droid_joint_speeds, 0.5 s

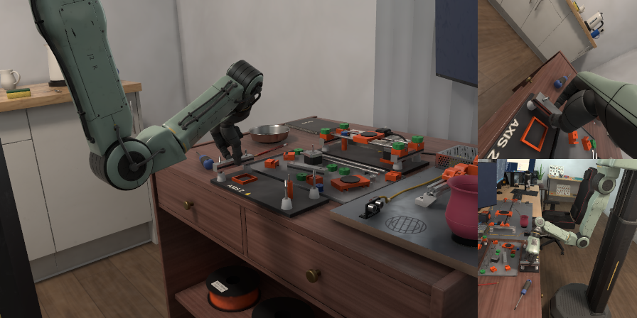R joints -6 3 114 37 -98 -80, 488 168 65, 24 3 -97, -6 100 1, 5, tips 19 39 148, 21 72 150, 8 55 76, -13 52 68. Torso joints 605. Base. Camera -92 -809 412, 50 81 -30, 84 -54 -6

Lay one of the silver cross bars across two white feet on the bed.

[0.00, -0.01, -0.03, 0.00, 0.03, -0.02, 0.92, -0.007, -0.051, 0.015, -0.008, 0.047, 0.016, 0.000, 0.000, 0.000, 0.000, 0.000, 0.000, 0.000, 0.000, 0.000, 0.000]
